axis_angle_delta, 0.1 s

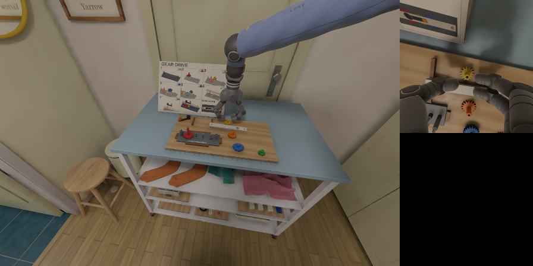R 809 -9 54, 0 0 -100, 18 -98 0, 28, tips 0 -26 159, 15 25 160, -15 24 160. Base. Camera 140 13 527, 74 15 -66, 19 -98 0

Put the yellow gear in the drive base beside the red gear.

position: 0.5 0.1 -0.7; rotation: -0.42 -0.66 -0.62 0.8; gripper: 1.6; thumb: 0.0 0.7 0.0; index: 0.0 -0.5 0.0; middle: 0.0 -0.5 0.0
base: 0.0 0.0 0.0
